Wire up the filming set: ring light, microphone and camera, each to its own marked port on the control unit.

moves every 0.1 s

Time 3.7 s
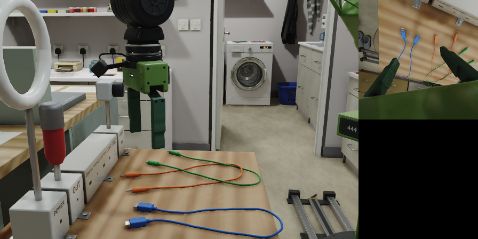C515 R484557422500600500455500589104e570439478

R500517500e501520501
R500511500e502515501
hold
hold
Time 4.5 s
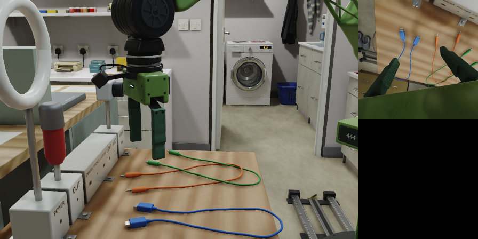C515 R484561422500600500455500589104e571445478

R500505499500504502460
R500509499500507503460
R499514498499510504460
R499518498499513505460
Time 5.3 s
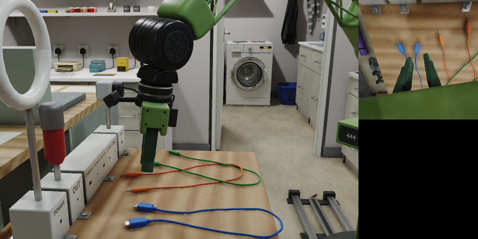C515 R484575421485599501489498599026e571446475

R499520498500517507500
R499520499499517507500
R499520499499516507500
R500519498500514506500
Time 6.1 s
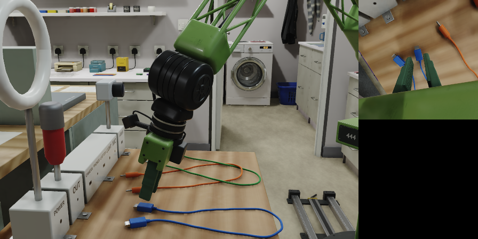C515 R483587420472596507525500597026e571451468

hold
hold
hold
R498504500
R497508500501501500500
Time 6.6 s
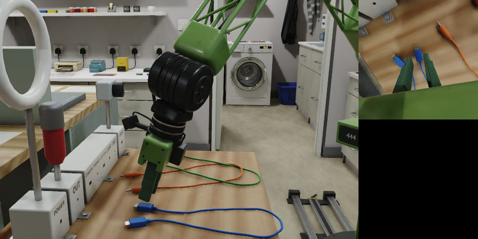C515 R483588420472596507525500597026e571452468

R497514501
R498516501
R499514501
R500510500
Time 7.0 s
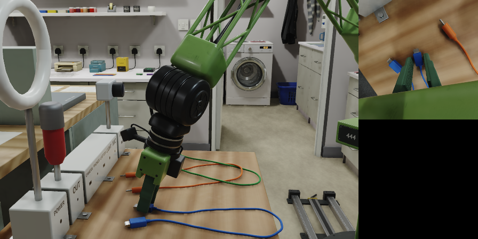C515 R482594420472596508526500597026e568455467

R500505500
hold
R500500500
R500500500500500500474
hold
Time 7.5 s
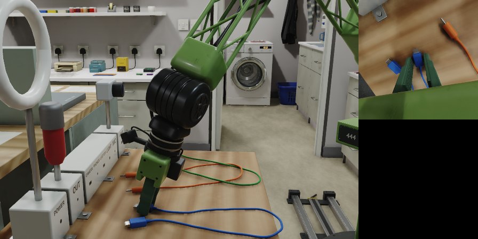C515 R482595420472596508526500597024e568456466

hold
hold
hold
hold
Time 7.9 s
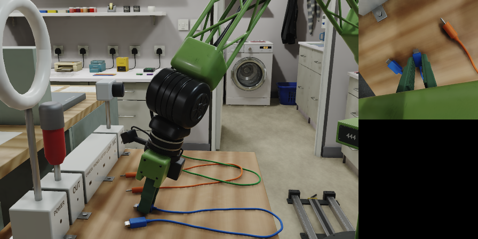C515 R482595420472596508526500597017e568456466

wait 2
R501496500
R500491501500499500500
R491488507500497500500
R479489514500495500500
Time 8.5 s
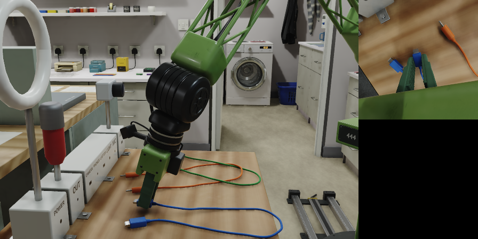C515 R481592421472596507524499597017e568455468

R469491520499493500500
R464491521499491500500
R465493519500492500500
R472496515500494500500
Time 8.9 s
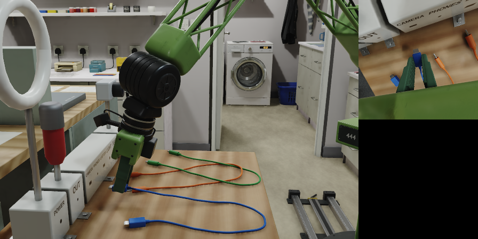C515 R467588430472596504513500599017e562456476

R480498508
R486499504500499501500
R493500501
hold
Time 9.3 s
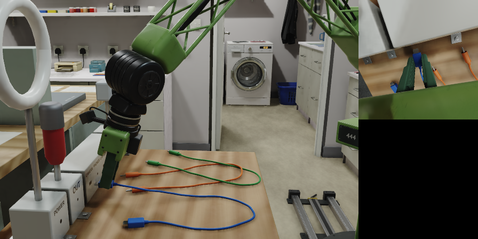C515 R461588432471596503510500600017e559458478

hold
hold
R498499500
R496499500
R494500500
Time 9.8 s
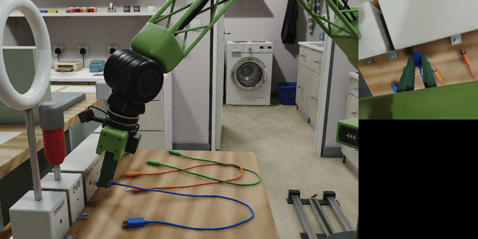C515 R459587432471596503510500600017e558458478

R493500501
R492500501
R492500501
R492499501
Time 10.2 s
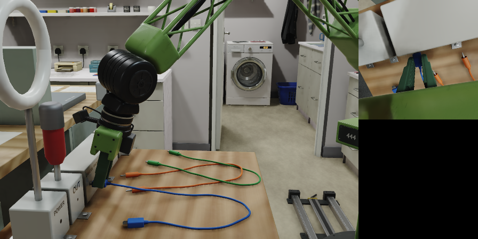C515 R457588433471596503510500600017e557460478

R492499500
hold
hold
R496499500
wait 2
R499499500
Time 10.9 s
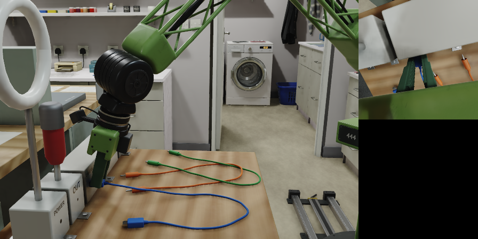C515 R456588433472596503510500600017e556461478

R501499500
hold
R501499500
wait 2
R501499500500500500514
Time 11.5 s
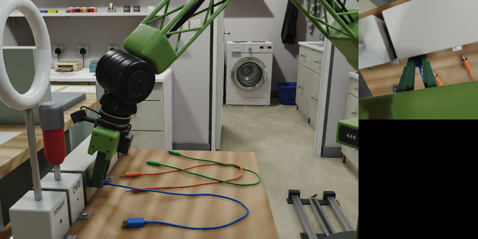C515 R456588433471596503510500600017e556461478

R500499500
hold
hold
hold
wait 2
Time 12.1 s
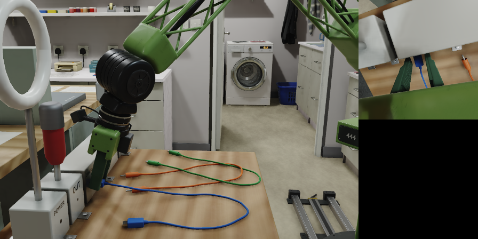C515 R456587433471596503510500600031e556460478

R501496500
R503490500
R506480501
R510475505500501500500
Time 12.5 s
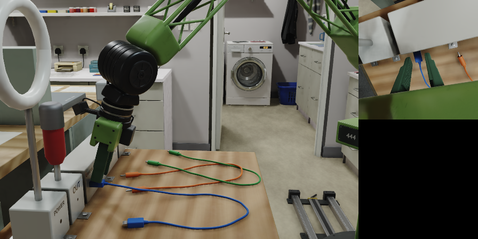C515 R457582433471596503510500600031e558458479

R516483519500505500500
R521497534500509500488
R523505543500510499500
R524507544500510499500
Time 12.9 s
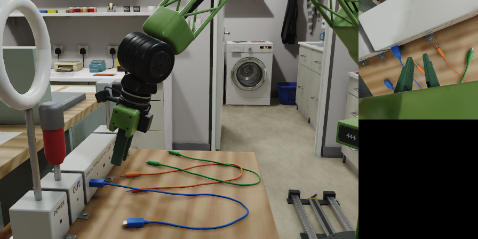C515 R466580448471596506522501598019e563448486

R523508544500511500500
R523509544501511500500
R523508544501511499500
R523509542500510499500
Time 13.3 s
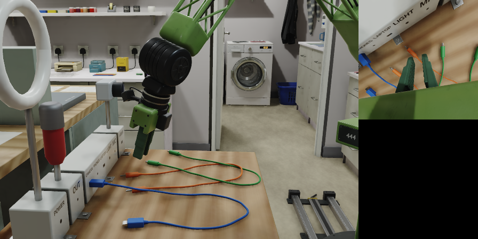C515 R476584466473596511537500593019e566441494

R520507538500509500500
R516506532501508500500
R511504521501506499500
R507502513500503499500
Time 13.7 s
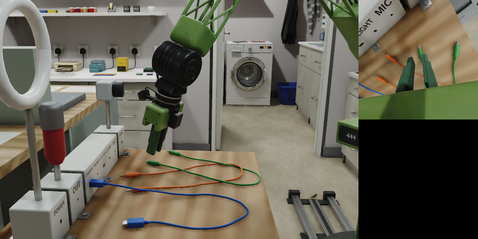C515 R483586478474596514547500589019e567437499

R503501506500501500500
hold
hold
hold
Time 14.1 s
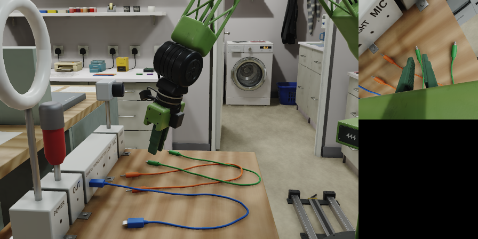C515 R483586479474596514547500588019e568437500

R500505500
R499510500
R498515500
R498516500500501500500
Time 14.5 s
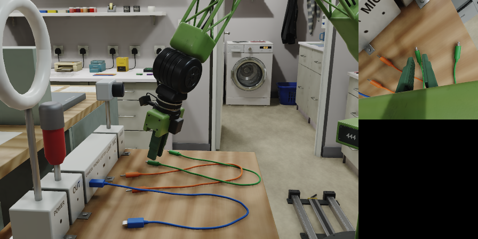C515 R483591479474596514547500588019e565439499

R499515500
R500512500
R500506500
hold
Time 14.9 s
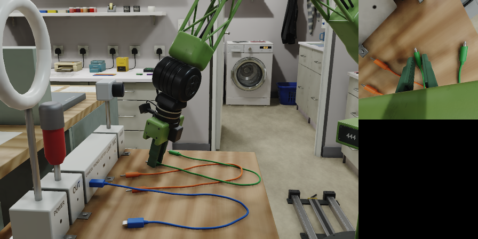C515 R483595479474596514548500588019e563442498

hold
R500499500500500500481
hold
R500500500
hold
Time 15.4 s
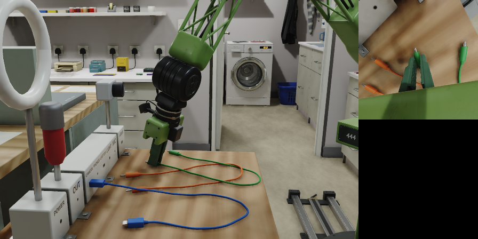C515 R483595479474596514548500588011e563442498

hold
hold
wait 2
R501496500
R501491499500499500500
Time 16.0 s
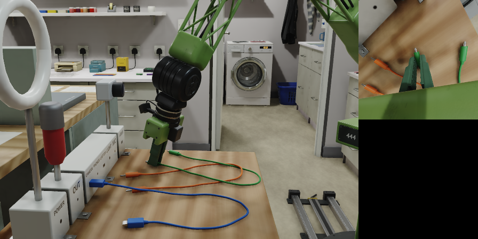C515 R483595479474596514548500588010e563442498

R496489496500495500500
R489491492500491500500
R483493488500488500500
R479493486500485500500
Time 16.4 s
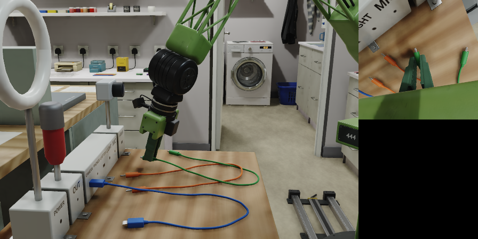C515 R479590476473596511537500593010e564441499

R477494485500484500500
R478495485499484500500
R479495487499486500500
R480496491500489500500
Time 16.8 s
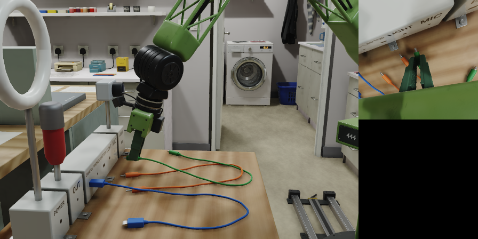C515 R469588470472596504515500599010e561444499

R484498495500494501500
R489500499
R494500500
hold
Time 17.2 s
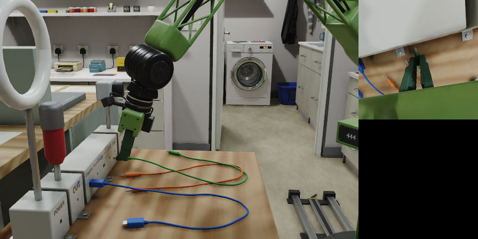C515 R464588469471596503510500600010e559446499

hold
hold
R498500501
R495499502
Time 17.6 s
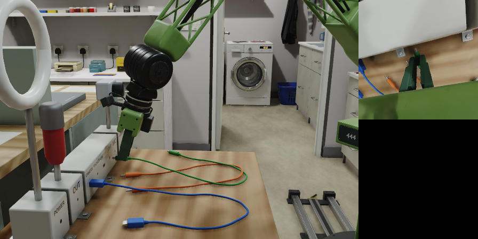C515 R463587469471596503510500600010e559446499

R493500502
R493500501
R493500501
R492500501
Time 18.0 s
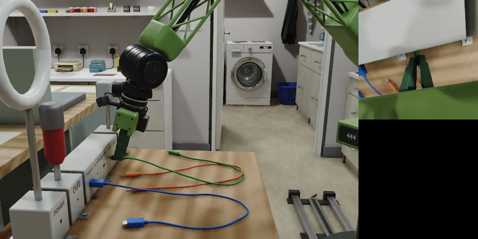C515 R461587469471596503510500600010e557448499

R491500501
R491500501
R493500500
hold
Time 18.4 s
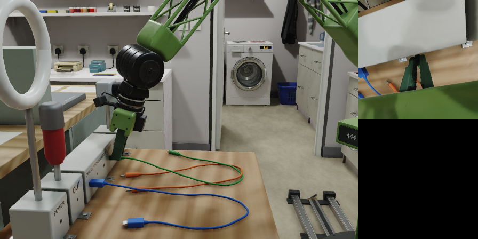C515 R460587469472596503510500600010e556449499

hold
R497500500
R500500500
hold
R500499500500500500500
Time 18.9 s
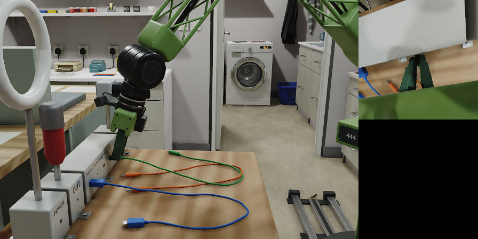C515 R460587469471596502510500600010e557448499

hold
hold
R500500501500500501515
R499500501
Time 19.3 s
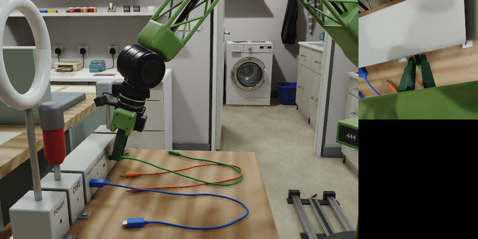C515 R460587469471596502510501600020e557448500

hold
hold
hold
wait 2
R502494499
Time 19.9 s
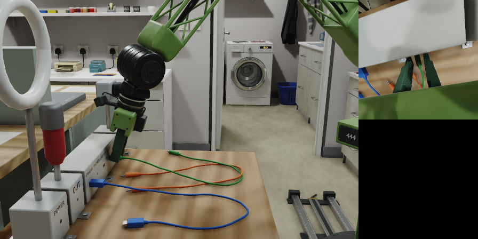C515 R460587469471596502510500600025e557448500

R504488499
R509481497500499500500
R514481493500498500500
R520495487500497500500
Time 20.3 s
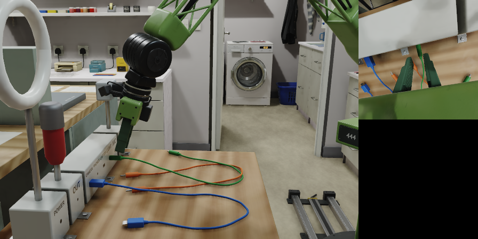C515 R464580467470596502507501600025e561443500

R521514483500496500494
R516518485
R511511491501498500500
R505505496
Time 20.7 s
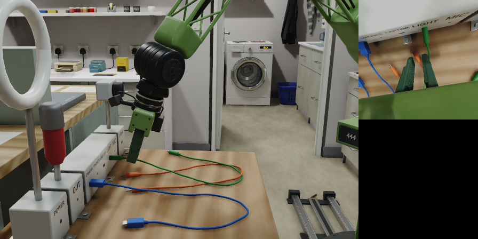C515 R471586462470595501504500600019e563443495

R501503498500499499500
R500500500
hold
hold
hold
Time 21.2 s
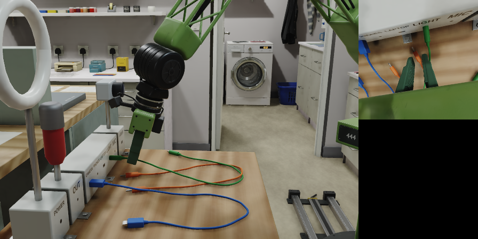C515 R471586462471596501503500600019e563444495

R500501500500499500500
R500502499500496500500
R500504498500493500500
R500506498500491500500
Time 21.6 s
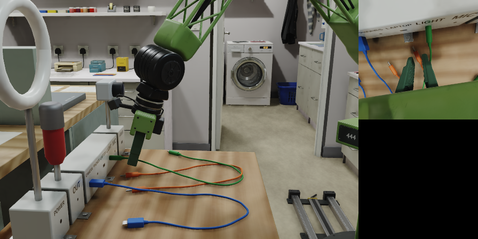C515 R471588461471596499496500600019e562444495

R500507498500489500500
R501508498500488500500
R501509498500490500500
R500511498499493501500
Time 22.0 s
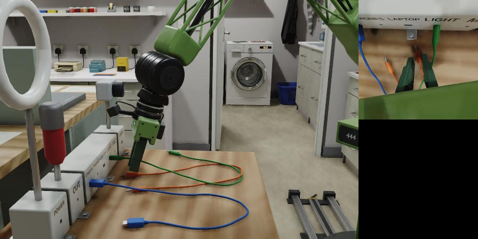C515 R471591460471596495480500598019e561445496

R500512499
R500510500500499500500
R500506500
hold
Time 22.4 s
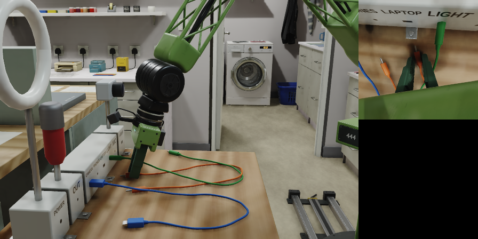C515 R471595460471596494478500598019e559448495

hold
R500500500500500500481
hold
hold
hold
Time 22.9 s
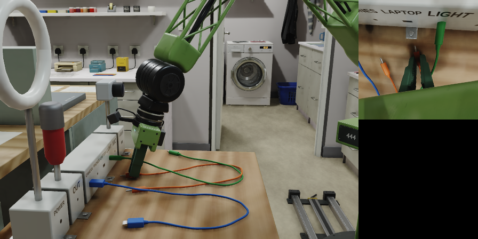C515 R471595460471596494478500598011e559448495

hold
hold
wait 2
R501496500
R502490500
